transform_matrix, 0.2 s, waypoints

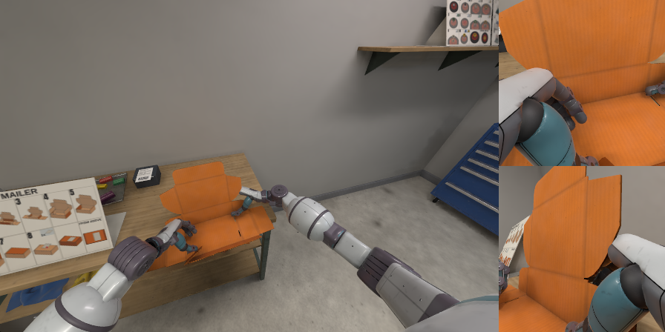R 693 -67 877, -12 81 -58, 74 46 49, 51, tips 22 22 153, 30 94 155, 6 95 154. L 558 104 890, 5 -49 -87, -100 -10 0, 52, tips 22 -22 153, 30 -94 155, 6 -94 154. Base. Head -15 37. Camera 148 -22 1532, 77 -21 -60, -26 -97 0
right matrix: -0.667 0.735 -0.123 0.693 0.364 0.464 0.807 -0.067 0.651 0.494 -0.577 0.877; gripper: 0.051; thumb: 0.022 0.022 0.153; index: 0.030 0.094 0.155; middle: 0.006 0.095 0.154
left matrix: 0.087 -0.995 0.049 0.558 -0.868 -0.100 -0.486 0.104 0.488 0.000 -0.873 0.890; gripper: 0.052; thumb: 0.022 -0.022 0.153; index: 0.030 -0.094 0.155; middle: 0.006 -0.094 0.154
base: 0.000 0.000 0.000
head: -0.263 0.645

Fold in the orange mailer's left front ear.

right matrix: -0.676 0.728 -0.118 0.692 0.371 0.474 0.798 -0.070 0.637 0.496 -0.591 0.867; gripper: 0.075; thumb: 0.005 -0.002 0.150
left matrix: 0.087 -0.995 0.048 0.559 -0.869 -0.100 -0.485 0.103 0.488 0.000 -0.873 0.890; gripper: 0.053; thumb: 0.021 -0.021 0.153
